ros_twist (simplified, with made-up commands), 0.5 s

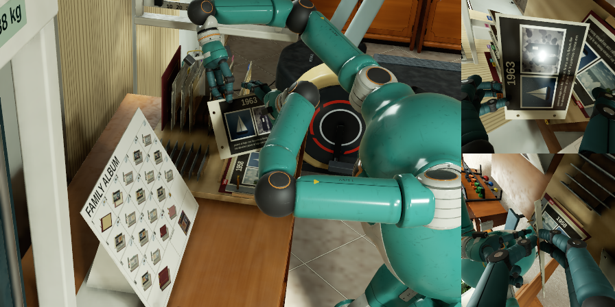R 447 -292 213, -25 59 -76, 29 -70 -65, 0, tips 0 -8 145, 12 7 146, -12 8 146. L 373 -245 178, 30 -71 -64, -25 59 -77, 126, tips 0 92 135, 12 -90 136, -12 -90 136. Base. Camera 691 1389 1104, -13 -84 -53, -99 12 5

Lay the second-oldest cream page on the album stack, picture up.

right_twist: {linear: {x: 0.000, y: 0.000, z: 0.000}, angular: {x: 0.00, y: 0.00, z: 0.00}}
right_gripper: {position: 0.000}
right_thumb: {thumb_x: 0.000, thumb_y: 0.000, thumb_z: 0.000}
right_index: {index_x: 0.000, index_y: 0.000, index_z: 0.000}
right_middle: {middle_x: 0.000, middle_y: 0.000, middle_z: 0.000}
left_twist: {linear: {x: 0.006, y: -0.016, z: -0.018}, angular: {x: -0.05, y: -0.05, z: 0.00}}
left_gripper: {position: 0.126}
left_thumb: {thumb_x: 0.000, thumb_y: 0.000, thumb_z: 0.000}
left_index: {index_x: 0.000, index_y: 0.000, index_z: 0.000}
left_middle: {middle_x: 0.000, middle_y: 0.000, middle_z: 0.000}
cmd_vel: {linear: {x: 0.000, y: 0.000}, angular: {z: 0.000}}
